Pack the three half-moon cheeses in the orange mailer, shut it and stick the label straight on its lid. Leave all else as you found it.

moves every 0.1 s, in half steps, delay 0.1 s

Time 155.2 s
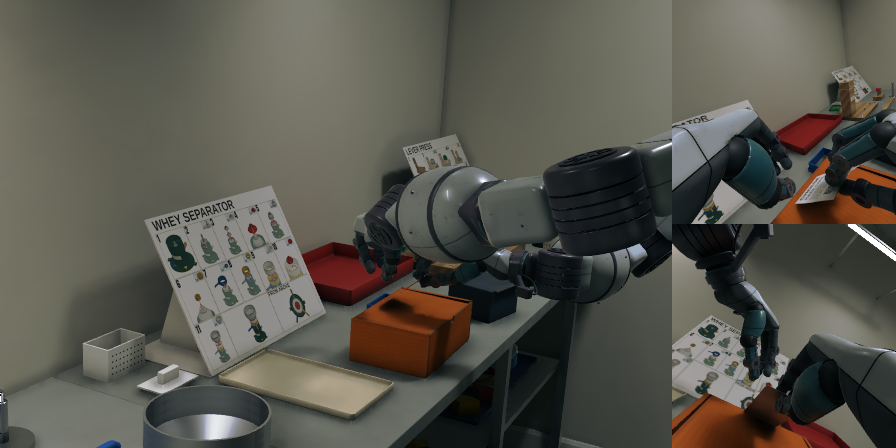C513 R548623665429561535449421534000t521550653i530566654m506568654e672616728 L530620666515587546548535419014t522459653i530425655m506425655e580552521

R518530490 L520530562e475498549
R515530490 L517538548e480504542
R512528493 L513544525e493516526
R509526495 L511550507e503528510
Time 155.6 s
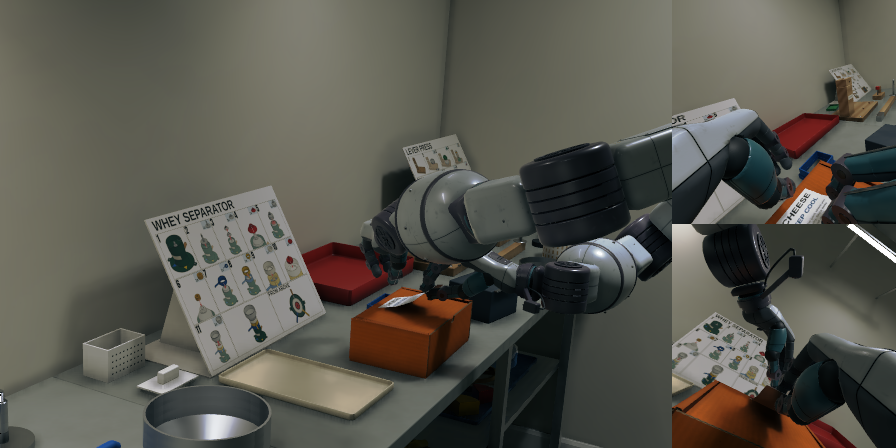C513 R551628663429562535448421534000t521550653i530566654m506568654e674618727 L533626676515587546548535419014t522459653i530425655m506424655e577553528

R505512496 L506542495e507528502
R503506497 L505536493
L502526496
L502520496
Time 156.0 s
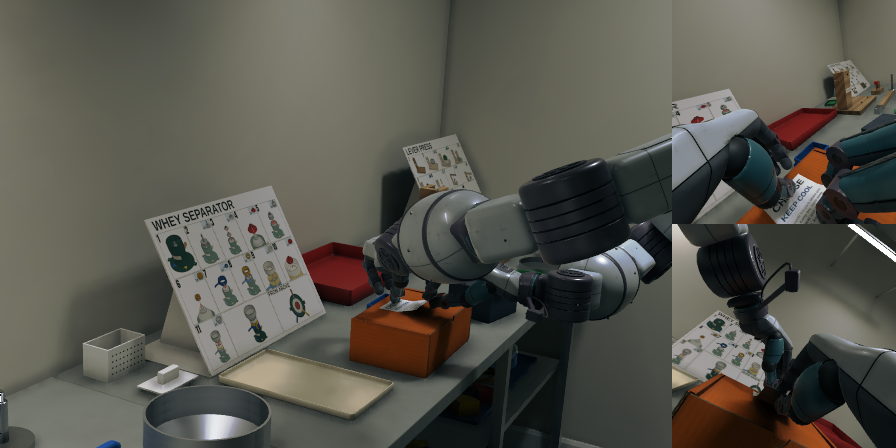C513 R552631663429561535448421534000t521550653i530566654m506568654e676619727 L534634676515587547548535419013t522459653i530425655m506425655e578559529

L503516497
L502514499t498503501
Lt497506502
Lt497507502
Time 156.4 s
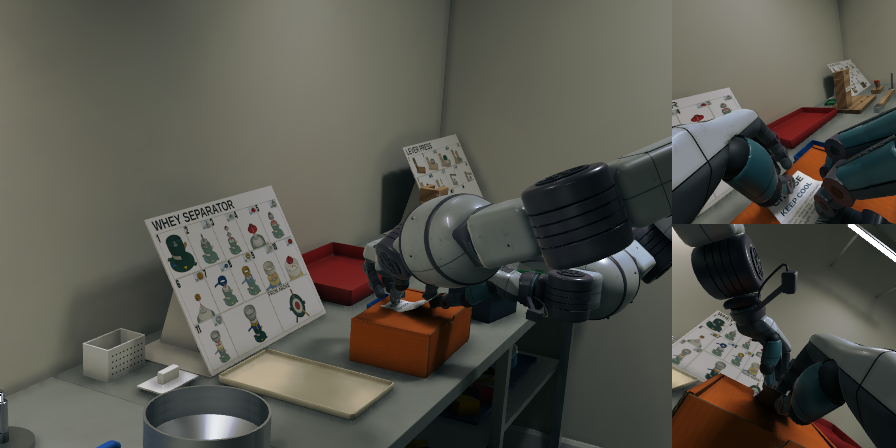C513 R553631663429562535448421534000t521550653i530566654m506568654e676619727 L534635675515587547548535419009t524454652i530425655m506425655e578560529

Rt500504499i500497499 Lt496508502
Rt500501500i500499500m500499500 L501514502t495509502
Rt500499500i500501500m500501500 L501516502t495510502
R497498500 Lt495511502
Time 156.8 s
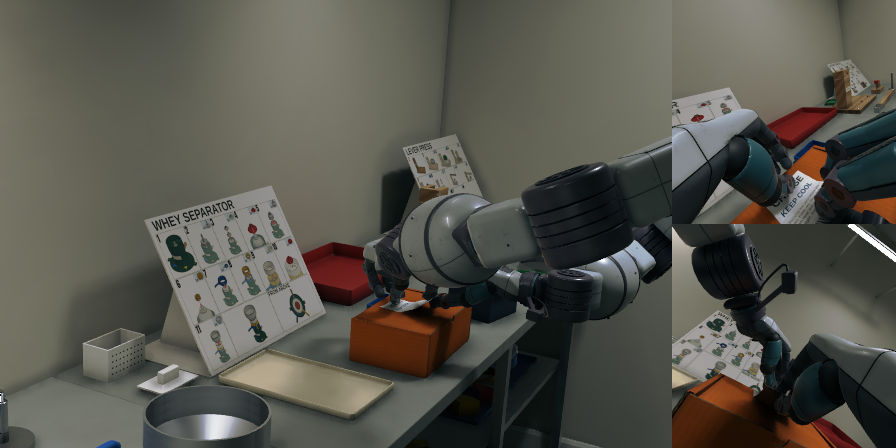C513 R553631663429562535448421534000t521549653i530567654m505568654e676619727 L534635675515587547548535419009t524454652i530425655m506425655e578560529

R496496501t500499500i500501500m500501500 Lt494512502
R495494504t500499500i500501500m500502500 Lt494513503
Rt500497500i500503500m500504500 Lt493514503
R500496500t500492500i500507500m500507500 Lt493515503
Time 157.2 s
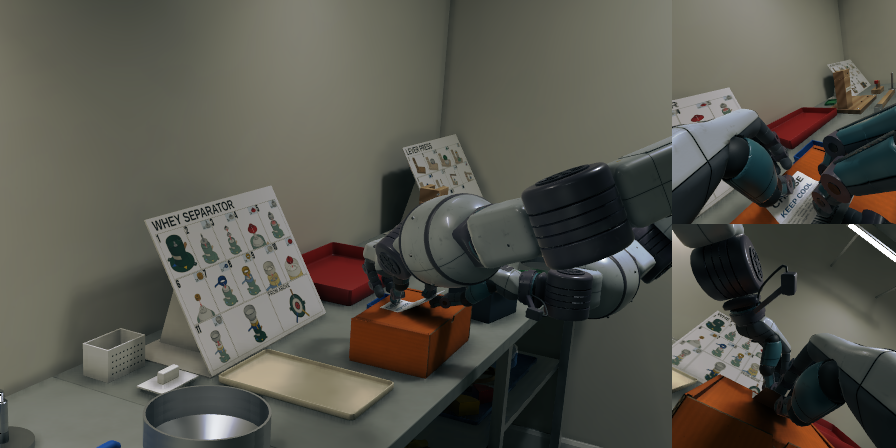C513 R552630663429562535448421534001t521548653i530568654m505570654e676619727 L534635675515587547548535419009t523455652i530425655m506425655e578560529

R503496497t500488499i500510500m500508500
R509496495t500489499 Lt492516502
R514496491t500492499 Lt492516502
R518496488 Lt491516502
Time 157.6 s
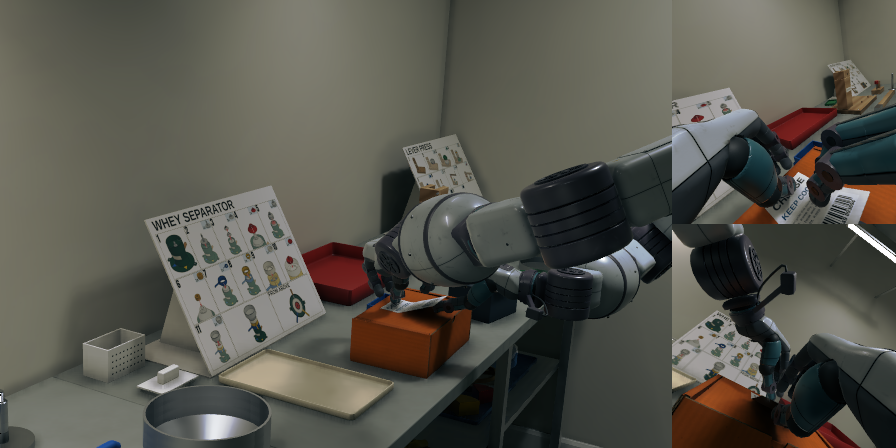C513 R553630663429561535448421534024t522534653i530578654m505578654e676619727 L535634675515587547548535419013t525459653i530425655m506425655e578559529

R520496486t499498499i500501500 L500520500500500500500
R521498485t499500499 Lt488513502
R521498485t499501499 Lt487511501
R521496485t500502500 Lt485509501
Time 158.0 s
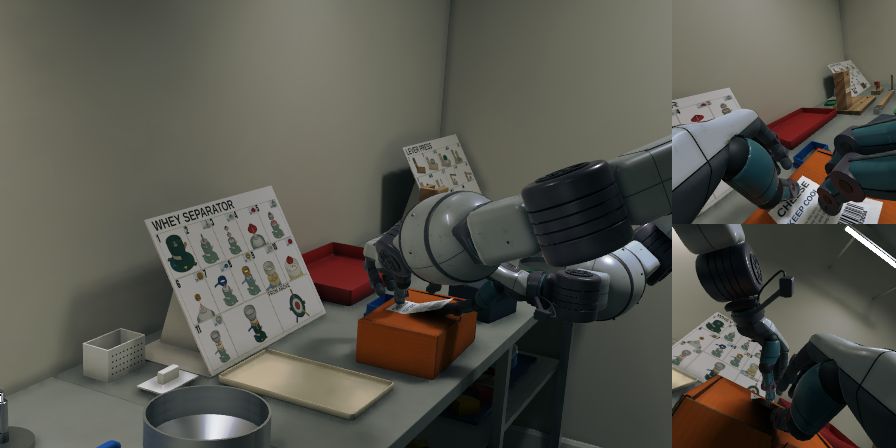C513 R556630661429561535449421533025t521533653i530578654m505578654e678620726 L535634675516587546548534419018t527463654i530425655m506425655e578559529

R521494485t500503500 Lt484508500
Lt483506500
Rt500502500 Lt482506499
Lt482506499
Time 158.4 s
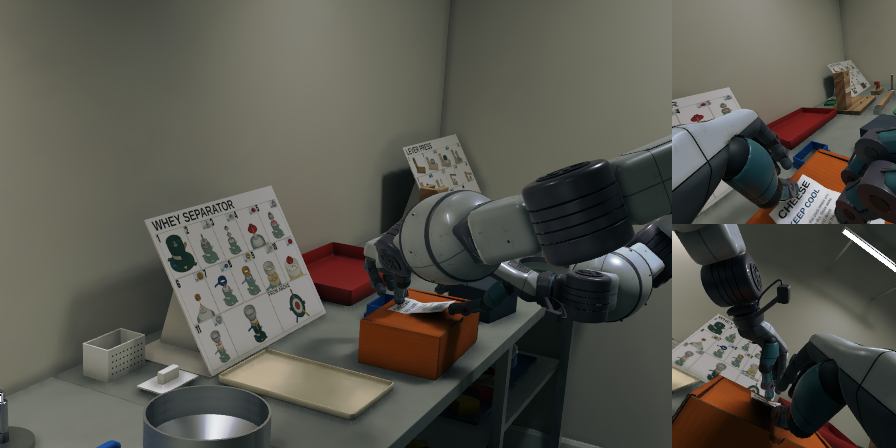C513 R560629659429561535448421534022t522536653i530579654m505578654e679621726 L535634675516587546548534419016t524462654i530425655m506425655e578559530

Lt483506499
Lt483507499
hold
R494504499
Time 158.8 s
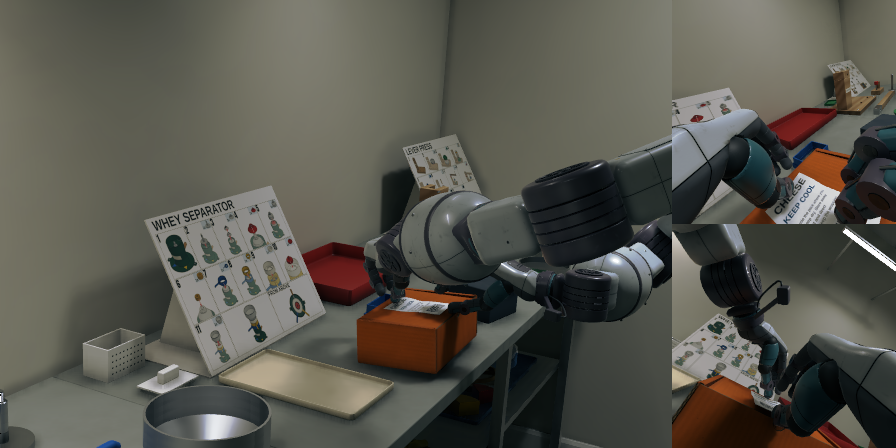C513 R560629659429561535448421534021t522537653i530579654m505578654e679621726 L535634676516587546548534419011t519456652i530425655m506425655e578559530

R493506501 Lt488512501
Lt490513502
Lt491514502
Lt492515502
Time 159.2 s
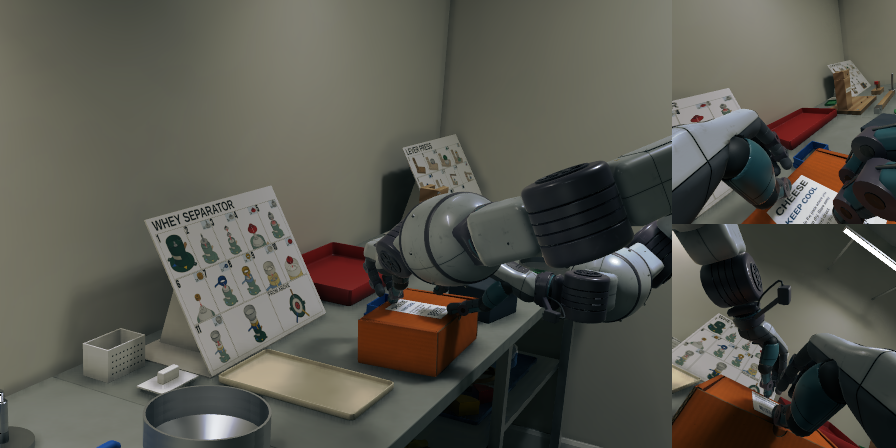C513 R559630659429561535448421534021t522537653i530579654m505578654e679621726 L535634676515587547548535419010t517456652i530425655m506425655e578559530

Lt493516502
L497522497t494516503
Lt494516503
Lt494515502
